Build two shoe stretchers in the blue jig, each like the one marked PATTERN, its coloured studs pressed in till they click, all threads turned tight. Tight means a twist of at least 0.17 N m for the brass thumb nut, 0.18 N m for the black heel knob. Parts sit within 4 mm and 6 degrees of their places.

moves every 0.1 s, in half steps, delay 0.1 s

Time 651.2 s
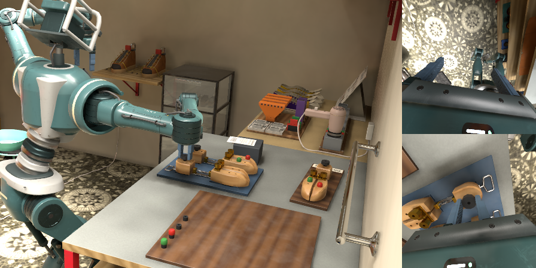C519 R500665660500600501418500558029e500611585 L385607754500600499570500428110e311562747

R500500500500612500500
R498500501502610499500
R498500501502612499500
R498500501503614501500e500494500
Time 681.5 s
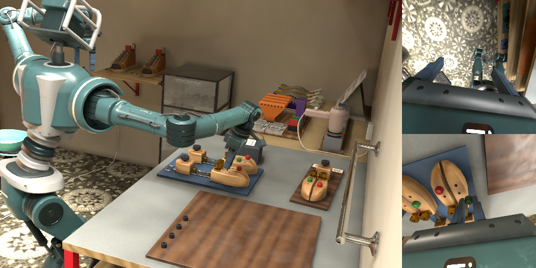C519 R539660637475596510464501407017e498611579 L385607754500600499570500428110e311561747

R504514507500498500500
hold
R500500500500500500500
R500500500
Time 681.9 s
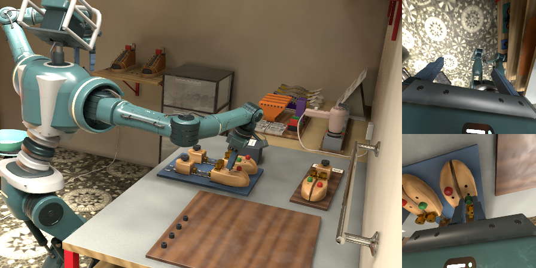C519 R540662641475596510464501407017e499612583 L385607754500600499570500428110e311561747

hold
R500504500
R500510500
R499516498
R500518500
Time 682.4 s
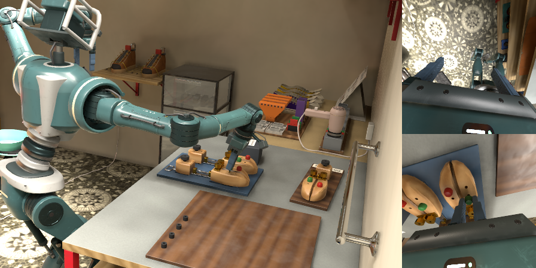C519 R540664641476596510464501407017e499612583 L385607754500600499570500428110e311561747

R500522500
R500528500
R500530500
R500536500
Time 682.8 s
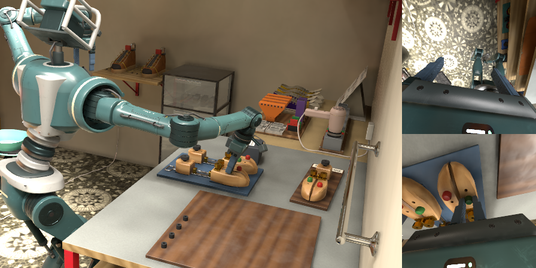C519 R540666641476596511464502407017e499613583 L384607754500600499570500428110e311561747

hold
R500534500
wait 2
R500520500
R500510500
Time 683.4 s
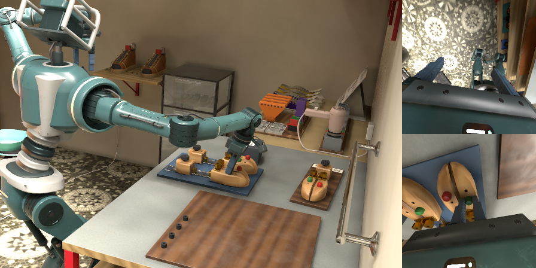C519 R540667641476596511464502407018e499613583 L384608754500600499570499428110e311561747

R500504500
R500498500
hold
hold
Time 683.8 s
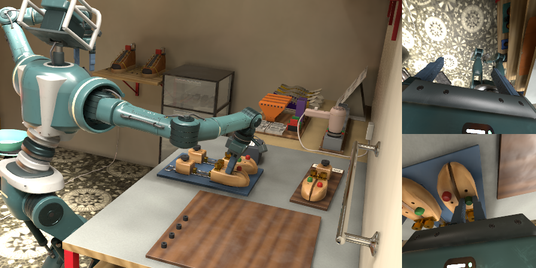C519 R540667641476596510464501407018e499613583 L385607754500600499570500428110e311561747

hold
R500498500500500500533
hold
hold
hold
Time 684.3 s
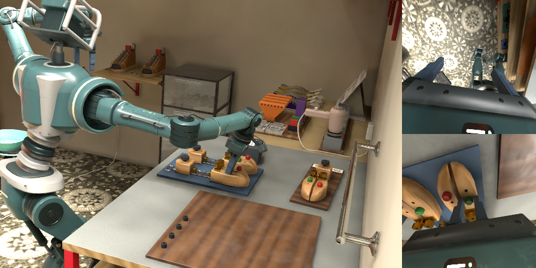C519 R540667641476596510464501407027e499613582 L385607754500600499570500428110e311561747

hold
R500500500
hold
hold
R500490500
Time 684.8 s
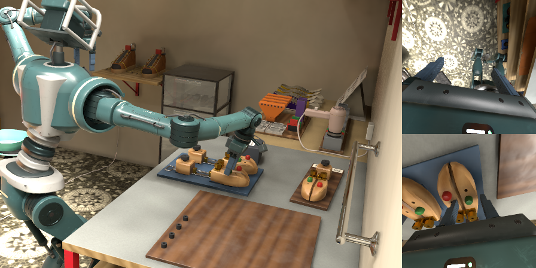C519 R540667641476596510464501407051e499613583 L385607754500600499570500428110e311561747

R499470498
R496446486
R491428468
R487426442
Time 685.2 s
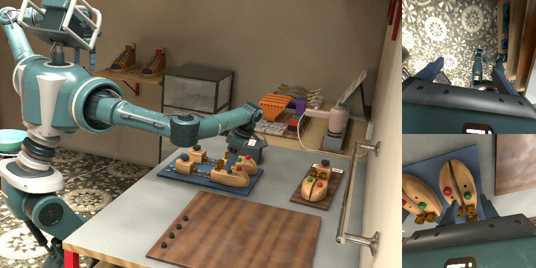C519 R540661640476596510464501407051e499612582 L385607754500600499570500428110e311561747

R482440419
R477462401
R473480394
R472492392499500503500
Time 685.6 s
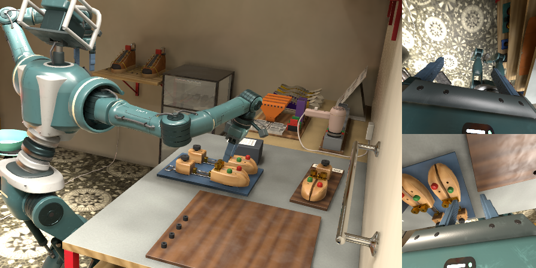C519 R536648624476597510464501407051e492609571 L385607754500600499570500428110e311561747

R473498394e446496442
R476500402e449498450
R480500416e456500461
R485500436
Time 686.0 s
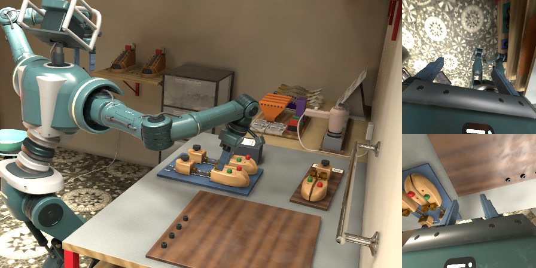C519 R530647601475596510464501407051e480607558 L385607754500600499570500428110e311562747

R490502454
R494500473
R497500488
hold
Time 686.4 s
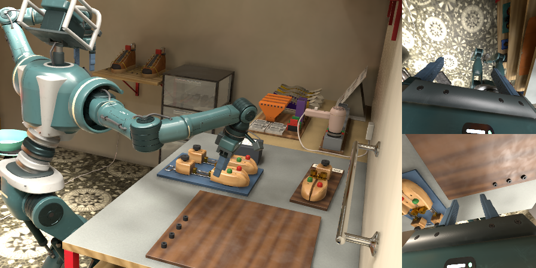C519 R528647591475596510464501407051e474607554 L385607754500600499570500428110e311561747

hold
hold
hold
hold
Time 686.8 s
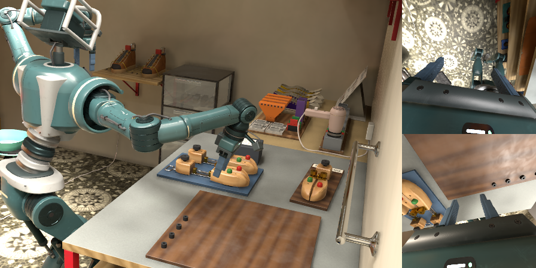C519 R528647590475596510464501407051e474607554 L385607754500600499570500428110e311561747

hold
hold
hold
hold
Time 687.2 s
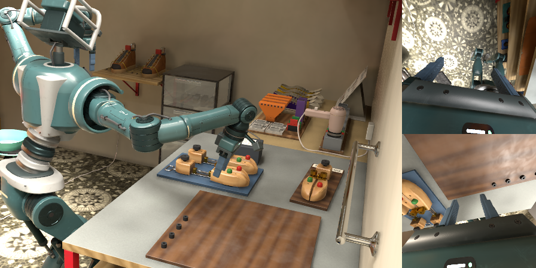C519 R528647590475596510464501407051e474607554 L385607754500600499570500428110e311561747

done
